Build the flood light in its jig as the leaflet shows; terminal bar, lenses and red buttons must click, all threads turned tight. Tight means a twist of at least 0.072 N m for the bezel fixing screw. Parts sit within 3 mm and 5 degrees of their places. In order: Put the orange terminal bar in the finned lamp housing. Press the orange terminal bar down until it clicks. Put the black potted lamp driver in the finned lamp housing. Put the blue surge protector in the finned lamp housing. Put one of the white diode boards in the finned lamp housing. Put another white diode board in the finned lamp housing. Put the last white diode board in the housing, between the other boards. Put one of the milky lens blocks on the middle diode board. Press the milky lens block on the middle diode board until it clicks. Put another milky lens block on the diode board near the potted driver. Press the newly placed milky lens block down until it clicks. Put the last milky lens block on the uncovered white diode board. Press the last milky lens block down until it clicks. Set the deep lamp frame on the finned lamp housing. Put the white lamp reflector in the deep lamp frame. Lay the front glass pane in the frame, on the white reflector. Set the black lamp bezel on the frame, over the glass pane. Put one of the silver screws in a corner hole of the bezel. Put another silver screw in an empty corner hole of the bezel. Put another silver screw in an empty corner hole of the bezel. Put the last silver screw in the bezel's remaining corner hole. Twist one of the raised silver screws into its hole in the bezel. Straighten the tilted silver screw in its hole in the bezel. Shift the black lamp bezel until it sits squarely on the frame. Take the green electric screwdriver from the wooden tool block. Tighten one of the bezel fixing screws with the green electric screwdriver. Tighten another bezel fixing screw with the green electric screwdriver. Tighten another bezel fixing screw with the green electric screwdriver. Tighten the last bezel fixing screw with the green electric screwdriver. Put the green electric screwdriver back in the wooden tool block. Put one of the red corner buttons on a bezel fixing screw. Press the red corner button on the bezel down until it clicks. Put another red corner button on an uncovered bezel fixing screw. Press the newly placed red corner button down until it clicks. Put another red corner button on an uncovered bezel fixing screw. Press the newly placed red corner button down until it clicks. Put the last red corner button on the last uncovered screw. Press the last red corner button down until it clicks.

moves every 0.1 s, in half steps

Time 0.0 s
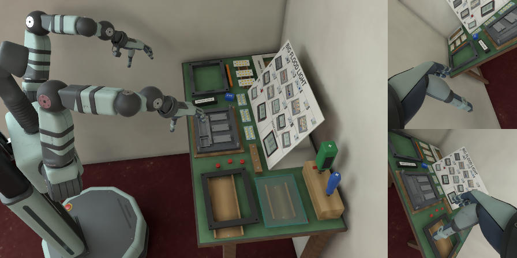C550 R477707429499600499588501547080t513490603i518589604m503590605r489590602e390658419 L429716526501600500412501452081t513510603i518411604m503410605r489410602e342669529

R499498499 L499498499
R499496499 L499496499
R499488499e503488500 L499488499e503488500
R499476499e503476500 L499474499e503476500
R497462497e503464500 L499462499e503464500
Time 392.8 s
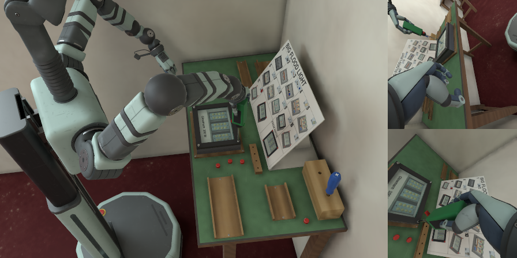C550 R520715450504600494539504592035t511513604i518561605m504561605r490560602e475627381 L455752541520598508440506580020t514483590i514438591m505463562r492466556e395653539

hold
hold
hold
R498516494
hold
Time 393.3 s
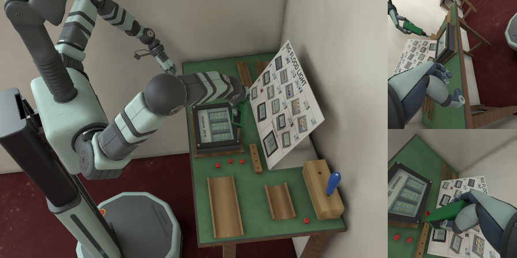C550 R520715450504600494539504592035t511513604i518561605m504561605r490560602e475627381 L455752541520598508440506580020t514483590i514438591m505463562r492466556e395653539

hold
hold
hold
hold
hold
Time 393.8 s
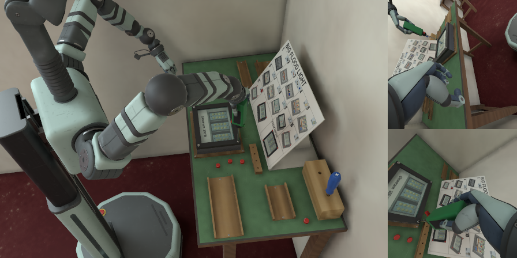C550 R520715450504600494539504592035t510513604i518561605m504561605r490560602e475627381 L455752541520598507440506580020t514483590i514438591m505463562r492466556e395653539

hold
hold
hold
hold
Rt516554470i498471488
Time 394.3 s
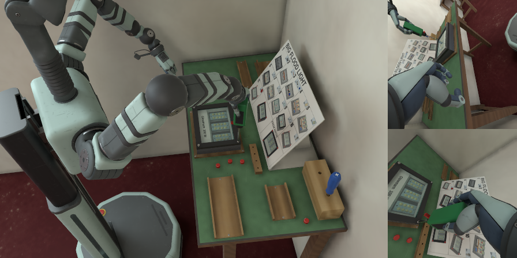C550 R520715450504600495538503593033t500513603i519558604m505561605r490564602e475627381 L455752541520598508440506580020t514483590i514438591m505463562r492466556e395653539

hold
Rt522554470i498474489m499481493r500489497
Rt524555469
hold
Rt525555468r499490498
hold
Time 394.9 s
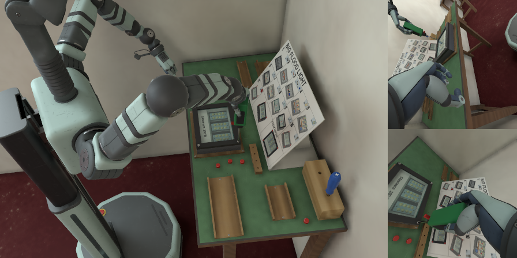C550 R520715450504600496537503593033t499513602i518557604m504560605r491564602e476627380 L455752541520598507440506580020t514483590i514438591m505463562r492466556e395653539

Rt526555468
hold
R499508493496502501500
R498504491497494500500
R498502491499484501500
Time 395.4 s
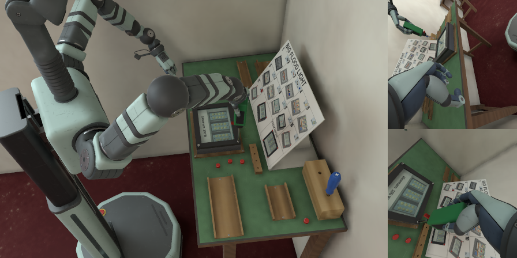C550 R520715450504600495531503595034t503512603i518558605m504561605r490563602e476627380 L455753541520598507440506580020t514483590i514438591m505463562r492466556e395653539

R498500491499476501500
R495498491499470501500
R495498491499468501500i499471487r499491498
R496498493500468500500
R496498496499470499500
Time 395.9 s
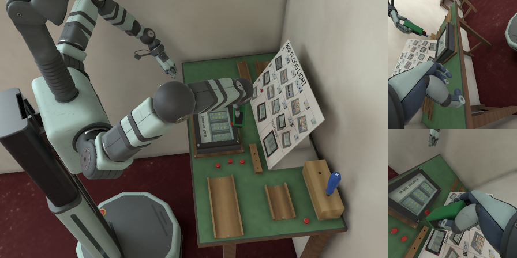C550 R520715449504600496505504600035t514513604i518561605m503560605r489559601e478630378 L455753541520598508440506580020t514483590i514438591m505463562r492466556e395652539

R496498496499470499500t512555467i499468486m500483493r500494499
R496498496500474500500
R498498494500476500500t506554468i500467485
R498496494499480501500t503553469i500466485r501496500
R497496497499482501500
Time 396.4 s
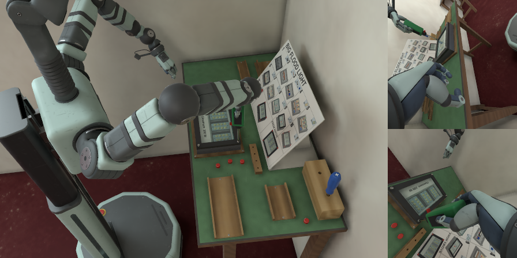C550 R520715448505600497478504597033t524515604i516563605m502558605r489555601e481633380 L455753541520598508440506580020t514483590i514438591m505463562r492466556e395652539

R497496497500484500500t500551470r501496499
R497496497500484500500
R498496494500488500500t496551470i501464484m502484494r500496499
R497496497499490501500
R497496497499490501500t495551470
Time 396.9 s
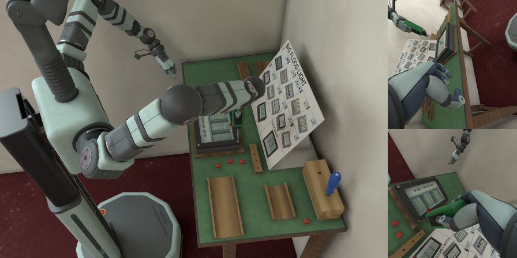C550 R520715448505600498466503594033t524515604i516563605m502558605r489554601e482634380 L455752541520598508440506580020t514483590i514438591m505463562r492466556e395652539

R497496497499490501500
R499496496500492500500t495551470m502483493
R497496497500494500500t495552470r501495499
hold
Rt495552469
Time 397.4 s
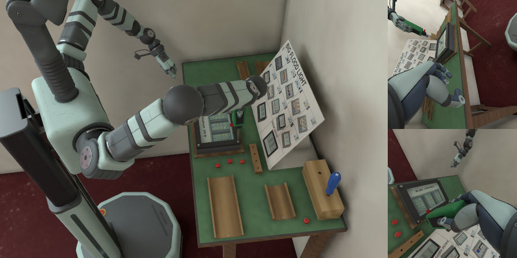C550 R520715448505600499461503592034t518514604i516563605m503560605r489556602e483635381 L455753541520598508440506580020t514483590i514438591m505463562r492466556e395652539

hold
Rt498553470i500465485r502491497
Rt500549476i500470488m501483493r502490497
R499494496t501543482i500476491m501485494r501491497
R500488494t503537487i498482494m501487495r501491497
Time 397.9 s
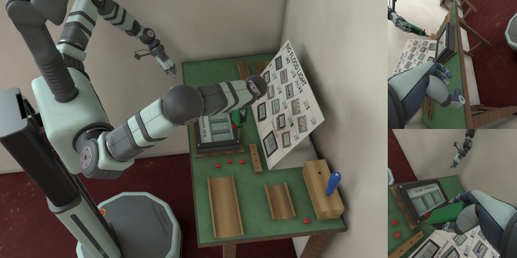C550 R519714448504600499461503592035t502512603i520559605m504561605r489562603e483635381 L455753541520598507440506580020t514483590i514438591m505463562r492466556e395652539

R502484496t505534490i498485496m500489496r500492497
R498482507499504499500t507532492i498488497m500490497r500492498
R494478527499512499500t508530493i499488497r500494498
R491474548499522499500t507529494i499489497m500491497
R493470565501530499500t506528494
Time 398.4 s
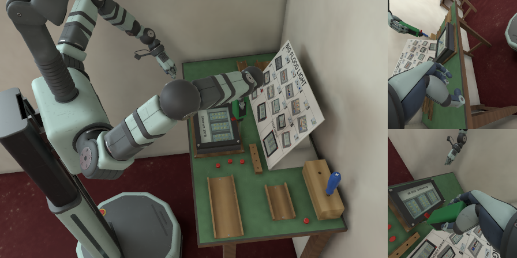C550 R519710455505600497471504596036t506511604i518560605m504560605r489561602e481633383 L455753541520598508440506580020t514483590i514438591m505463562r492466556e395652539

R493472576501536499500r500496499
R492474582501538499500t505527494
R492480585501538499500i499489497
R491486583501538499500
R491494583501538499500t504526495m500492498
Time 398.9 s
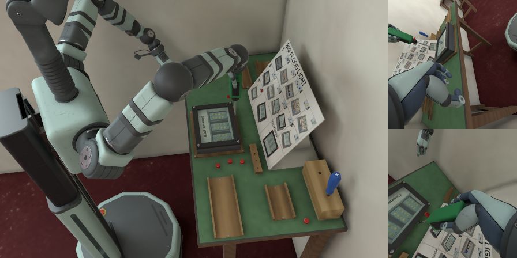C550 R518705477504600496505504600036t508511604i518561605m504560605r489561602e477632396 L455753541520598508440506580020t514483590i514438591m505463562r492466556e395652539

R491502583501538499500i500488497r500497500
R492508582501538499500
R493510576501536499500
R493512565501530499500
R494512548501524499500
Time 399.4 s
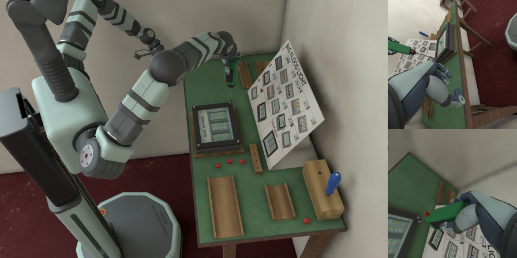C550 R516708495504600495533504594036t509512604i518561605m504561606r489561602e473636414 L455753541520598507440506580020t514483590i514438591m505463562r492466556e395652539

R497508527501514499500
R499506508
R500502497501502499500
hold
hold
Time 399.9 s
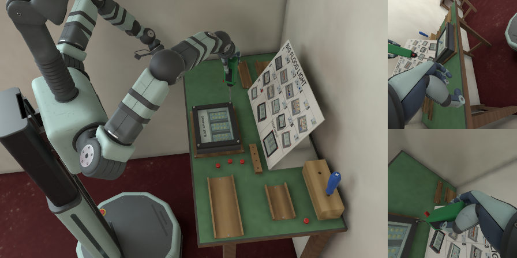C550 R516711499504600495539503592036t509512604i518561605m504561606r489561602e472639418 L455753541520598508440506580020t514483590i514438591m505463562r492466556e395652539

hold
Rt504526494r501496499
hold
R499498496
hold
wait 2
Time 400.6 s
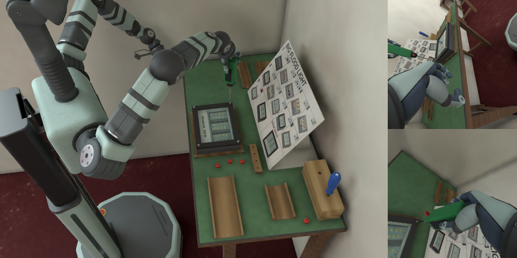C550 R516711499504600495539503592036t510512604i518561605m504561606r489560602e472639418 L455753541520598507440506580020t514483590i514438591m505463562r492466556e395652539

R499502499
R500506500
R500508500
R500506497
R499504496
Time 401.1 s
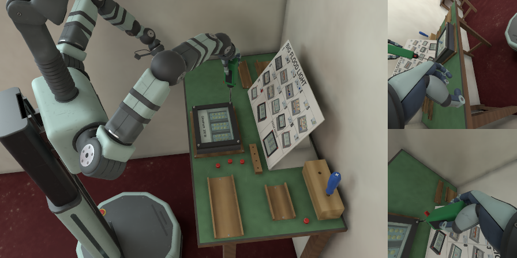C550 R517713500504600495539503592036t510512604i518561605m504561606r489560602e472640419 L455753541520598507440506580020t514483590i514438591m505463562r492466556e395652539

R497502497
R497500497
R497502497
R499502496
R499502496
hold
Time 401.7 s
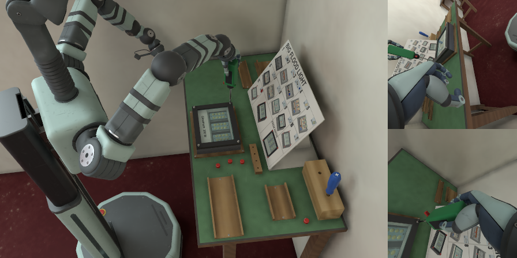C550 R517714500504600496539502592036t510512604i518561605m504561606r489560602e472641419 L455753541520598507440506580020t514483590i514438591m505463562r492466556e395652539

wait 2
R497498497
R497494497
R497490497
R499486496
R499484496
hold
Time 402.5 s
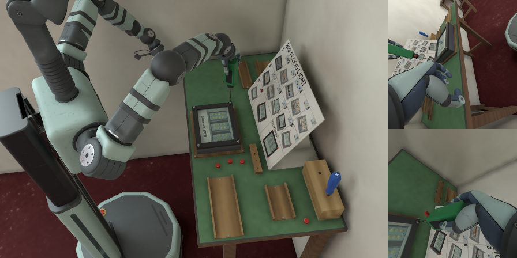C550 R516713499504600495539503592036t510512604i518561605m504561606r489560602e472640418 L455753541520598507440506580020t514483590i514438591m505463562r492466556e395652539

hold
hold
hold
R499498499
hold
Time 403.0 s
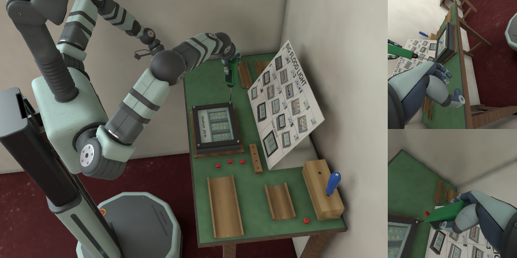C550 R517712500504600495539503592036t510512604i518561605m504561606r489560602e472640419 L455753541520598507440506580020t514483590i514438591m505463562r492466556e395652539

R499500499
R499500499
R497502497
R499502496
R499502496
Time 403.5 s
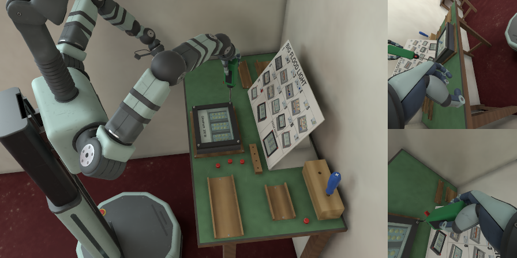C550 R517714500504600495539503592036t510512604i518561605m504561606r489560602e472641419 L455753541520598507440506580020t514483590i514438591m505463562r492466556e395652539

R499502496
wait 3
R497496497
R497492497
R497486497
R499484496
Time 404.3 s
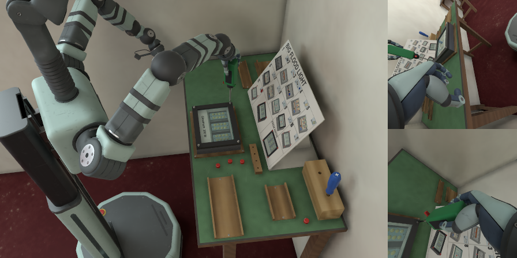C550 R516713500504600495539503592036t510512604i518561605m504561606r489560602e472640419 L455753541520598507440506580020t514483590i514438591m505463562r492466556e395652539

R499486496
R499490496
hold
hold
hold
R499500496
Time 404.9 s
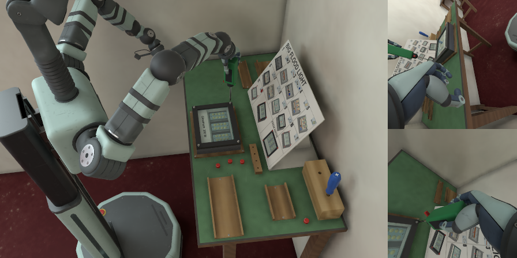C550 R517712500504600495539503592036t510512604i518561605m504561606r489560602e472640419 L455753541520598507440506580020t514483590i514438591m505463562r492466556e395652539

R499506496
R499506496
R499504496
R497502497t501525494m500491496
R497502497
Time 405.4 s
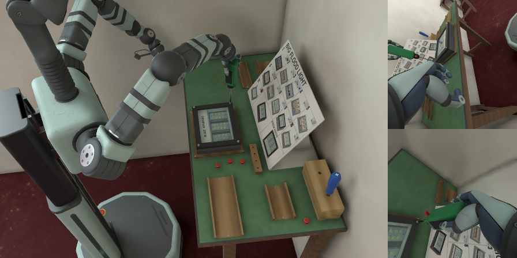C550 R517714500504600495539503592036t510512604i518561605m504560605r489560602e472641419 L455753541520598507440506580020t514483590i514438591m505463562r492466556e395652539

R497500497
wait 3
R499494496
R499490496
R499486496
R497484497
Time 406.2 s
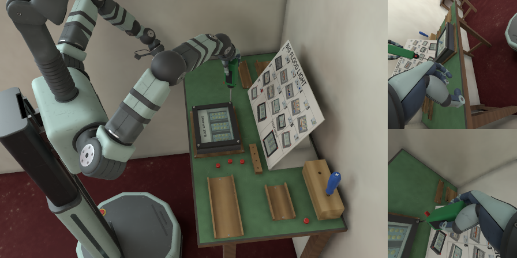C550 R517714500504600495539503592036t510511604i518561605m503560605r489560602e472640419 L455753541520598507440506580020t514483590i514438591m505463562r492466556e395652539

R497486497
hold
hold
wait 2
R497500497
R496502496
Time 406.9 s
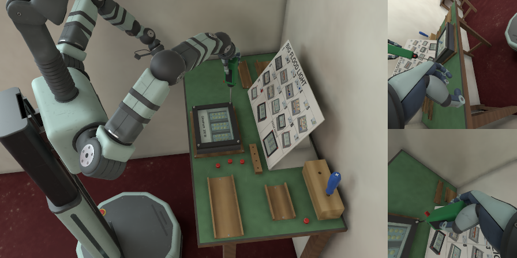C550 R516712500504600495539503592036t510511604i518561605m503560605r489560602e472640419 L455753541520598507440506580020t514483590i514438591m505463562r492466556e395652539

R496504496
R497502497
R497502497
R499502496
R499502496t502526494m500492498
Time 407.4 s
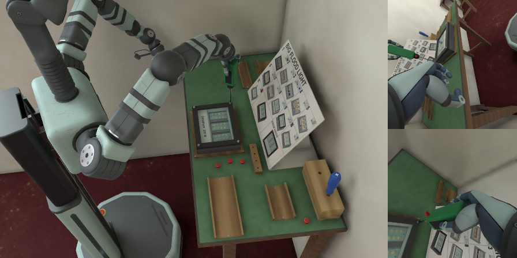C550 R516714500504600495539503592036t510511604i518561605m503560605r489560602e472640419 L455753541520598507440506580020t514483590i514438591m505463562r492466556e395652539

R499502496
hold
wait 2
R499496499
R497492497
R499488496
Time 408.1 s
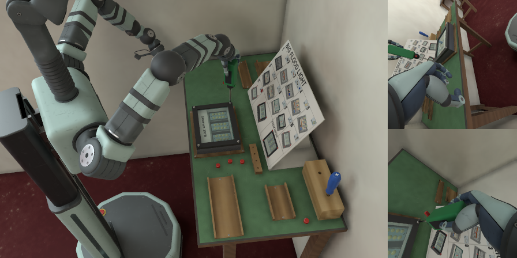C550 R516714500504600495539503592036t510512604i518561605m503561605r489560602e472640419 L455753541520598507440506580020t514483590i514438591m505463562r492466556e395652539

R499484496
R499484496
hold
hold
hold
hold
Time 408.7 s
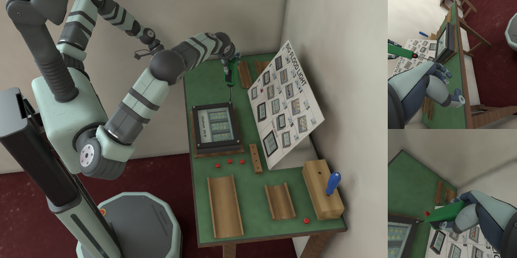C550 R516712500504600495539503592036t510512604i518561605m503561605r489560602e472640419 L455753541520598507440506580020t514483590i514438591m505463562r492466556e395652539

R497498497
R497500497
R497502497
hold
R499498496
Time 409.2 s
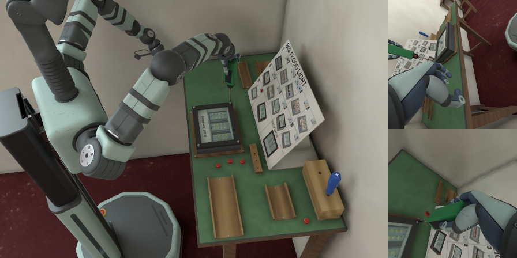C550 R516713500504600495539503592036t510512604i518561605m503561605r489560602e472640419 L455753541520598507440506580020t514483590i514438591m505463562r492466556e395652539

hold
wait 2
R497498497
R500502497
R499504496
R499502496
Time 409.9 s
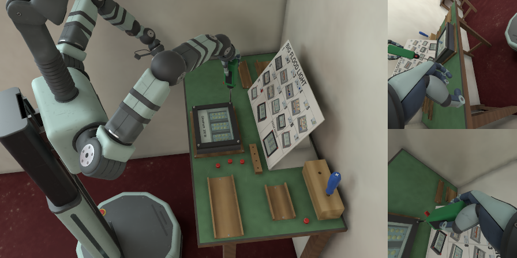C550 R516714500504600495539503592036t510512604i518561605m503561605r489560602e472640419 L455753541520598507440506580020t514483590i514438591m505463562r492466556e395652539

R497500497
hold
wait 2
R499502496t505540487i499480494m500487496r500495499e508512501
R499506496t508554472i499470488m501482493r500492498
R499508496t509555469i499469486m501481492
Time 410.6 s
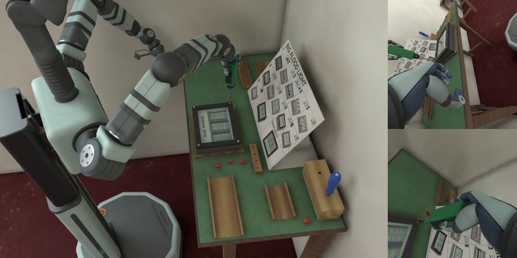C550 R516714500504600496539502592035t510512604i517561605m503560605r489560602e473641418 L455753541520598507440506580020t514483590i514438591m505463562r492466556e395652539

R499510496t509555468i500467485m501480492
R499514496m500479492r501492498
R499516496
R499518496
hold
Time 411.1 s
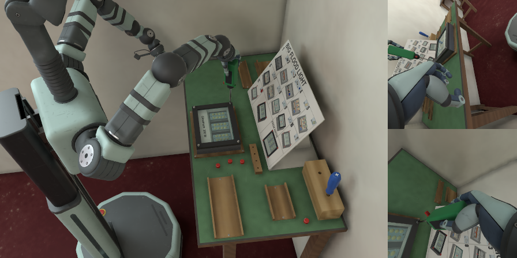C550 R516714500505600496539502592035t510513604i516561605m502560605r489560602e473642419 L455752541520598508440506580020t514483590i514438591m505463562r492466556e395653539

R499518496
hold
hold
hold
hold
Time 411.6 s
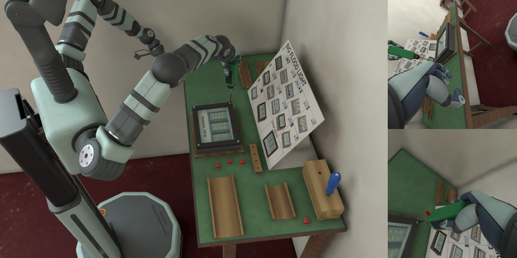C550 R516715500505600496539502592035t510513604i516561605m502560605r489560602e473642419 L455753541520598508440506580020t514483590i514438591m505463562r492466556e395653539

hold
hold
hold
hold
hold
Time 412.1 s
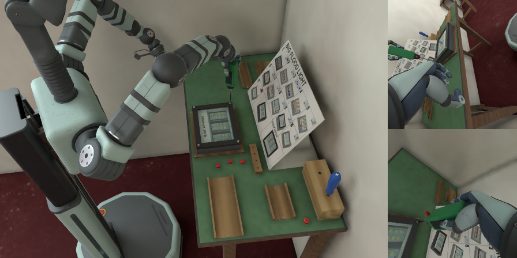C550 R516715500505600496539502592035t510513604i516561605m502560605r489560602e473642419 L455753541520598508440506580020t514483590i514438591m505463562r492466556e395653539

hold
hold
hold
hold
hold
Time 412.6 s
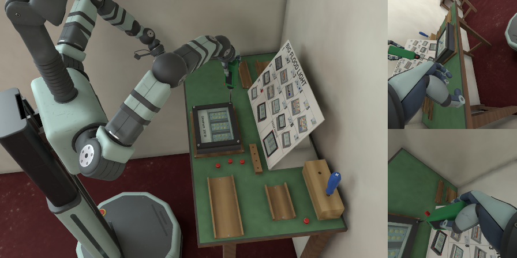C550 R516715500505600496539502592035t510513604i516561605m502560605r489560602e473642419 L455752541520598508440506580020t514483590i514438591m505463562r492466556e395653539

hold
hold
hold
Rt508554468
hold
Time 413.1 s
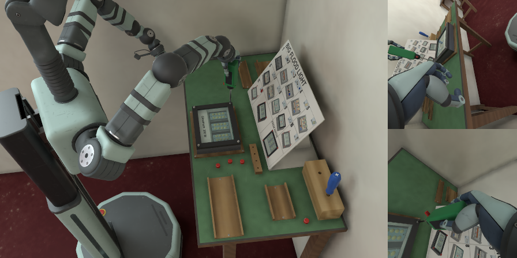C550 R516715500505600496539502592035t510513604i516561605m502560605r489560602e473642419 L455752541520598508440506580020t514483590i514438591m505463562r492466556e395653539

hold
hold
hold
hold
hold
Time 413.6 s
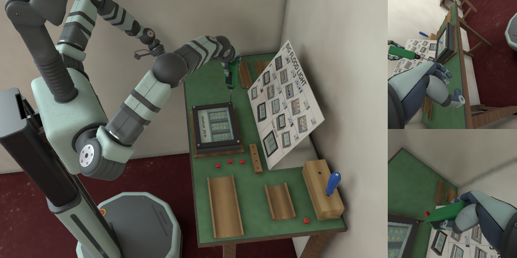C550 R516715500505600496539502592035t509513604i516561605m502560605r489560602e473642419 L455752541520598508440506580020t514483590i514438591m505463562r492466556e395653539

hold
hold
hold
hold
hold
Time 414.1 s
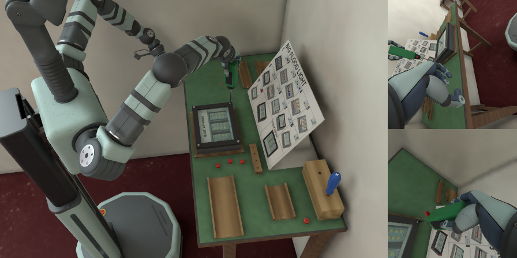C550 R516716500505600496539502592035t509513604i516561605m502561605r489560602e473642419 L455752541520598508440506580020t514483590i514438591m505463562r492466556e395653539

hold
hold
Rt513555469i500469486m502479491
Rt517555470i500471488
Rt521555470i499474489r500489497
